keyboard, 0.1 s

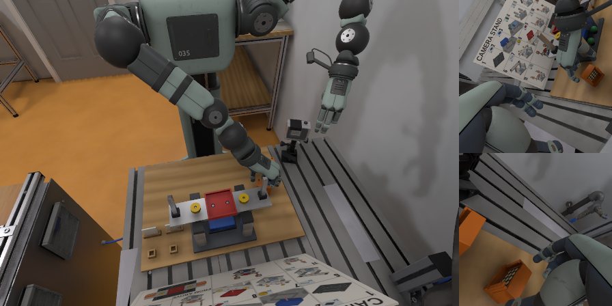R 102 563 383, 0 100 0, 97 0 -24, 39, tips 13 5 105, 12 75 105, 5 37 62, -9 34 55. L 244 410 468, 1 100 0, 33 0 94, 44, tips 13 -11 104, 20 -68 105, 5 -68 105, -8 -34 55. Base. Camera 635, 0 75 66, 100 0 0

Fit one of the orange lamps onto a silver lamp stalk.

R> x1
